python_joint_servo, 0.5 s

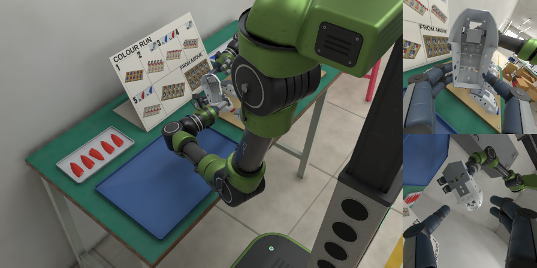R joints 22 25 54 68 -100 -154, 524 -188 171, -38 91 15, -62 -37 69, 73, tips 0 -46 146, 12 45 147, -12 45 147. L joints -17 4 73 99 -90 11, 479 -129 132, 36 -92 -13, -83 -38 40, 47, tips 0 32 145, 12 -33 146, -12 -32 146. Torso joints 680. Base. Camera -189 753 1050, 45 -55 -70, -77 -64 0
right.servo_j([0.388, 0.436, 0.940, 1.178, -1.754, -2.695])
right.gripper.move(0.073)
right.move_thumb(0.000, -0.046, 0.146)
right.move_index(0.012, 0.045, 0.147)
right.move_middle(-0.012, 0.045, 0.147)
left.servo_j([-0.299, 0.076, 1.279, 1.726, -1.573, 0.185])
left.gripper.move(0.047)
left.move_thumb(0.000, 0.032, 0.145)
left.move_index(0.012, -0.033, 0.146)
left.move_middle(-0.012, -0.032, 0.146)
torso.move(0.680)
base.move(0.000, 0.000, 0.000)

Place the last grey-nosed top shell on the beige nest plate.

right.servo_j([0.345, 0.350, 1.086, 1.200, -1.730, -2.618])
right.gripper.move(0.074)
right.move_thumb(0.000, -0.047, 0.145)
right.move_middle(-0.012, 0.044, 0.147)
left.gripper.move(0.032)
left.move_thumb(0.000, 0.013, 0.140)
left.move_index(0.012, -0.014, 0.141)
left.move_middle(-0.012, -0.016, 0.142)
